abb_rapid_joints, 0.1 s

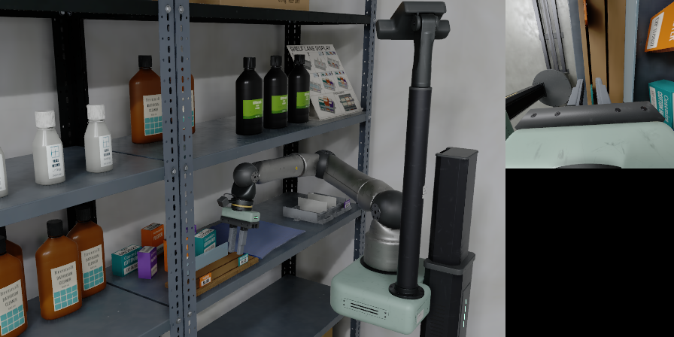R joints 37 83 97 120 102 -79 -6, 436 212 931, 0 23 -97, 100 0 0, 22. Torso joints 520. Base. Camera -512 1464 1554, 56 -79 -23, -82 -58 0
MoveAbsJ [36.6,82.6,97.4,120.2,101.6,-79.2,-6.0], vmax, fine, tool0;
g_MoveTo 21.9;
Set_torso [520.4];
Set_base [0.0,0.0,0.0];

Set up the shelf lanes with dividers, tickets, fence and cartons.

MoveAbsJ [28.9,82.2,96.1,116.5,99.9,-77.4,-2.1], vmax, fine, tool0;
